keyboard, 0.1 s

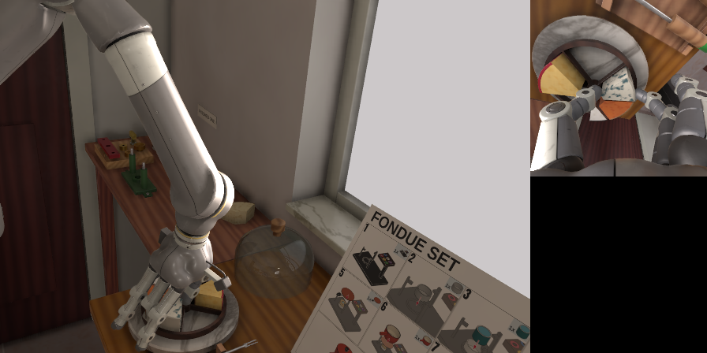R -130 631 705, -20 97 10, -60 -4 -80, 55, tips 0 -41 176, 30 95 176, 0 37 178, -30 101 174. Camera 1591, 4 43 90, 100 -8 0

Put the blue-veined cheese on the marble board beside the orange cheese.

> f1 w1 x15
